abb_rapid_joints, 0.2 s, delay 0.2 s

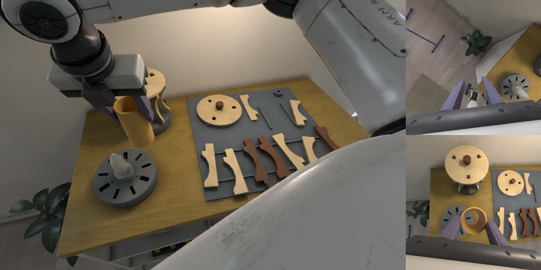R joints 108 18 -95 100 89 -96 111, 477 -70 237, 29 -18 -94, -51 -86 1, 61. L joints 105 50 -92 87 100 -101 -112, 500 300 248, 0 0 -100, 50 -87 0, 50. Torso joints 379. Base. Head -32 50. Camera 135 -41 534, 54 -34 -77, -53 -85 0
T_ROB_R: MoveAbsJ [108.0,17.8,-94.7,99.8,88.7,-95.8,111.0], vmax, fine, tool0;
T_ROB_R: g_MoveTo 60.7;
T_ROB_L: MoveAbsJ [105.3,50.0,-91.7,87.3,99.6,-100.6,-111.9], vmax, fine, tool0;
T_ROB_L: g_MoveTo 50.5;
Set_torso [379.1];
Set_base [0.0,0.0,0.0];
Set_head [-32.2,50.1];

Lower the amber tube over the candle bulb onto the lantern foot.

T_ROB_R: MoveAbsJ [107.6,4.4,-94.9,87.5,89.3,-95.0,112.0], vmax, fine, tool0;
T_ROB_R: g_MoveTo 58.4;
T_ROB_L: MoveAbsJ [105.3,49.9,-91.7,87.3,99.6,-100.6,-111.9], vmax, fine, tool0;
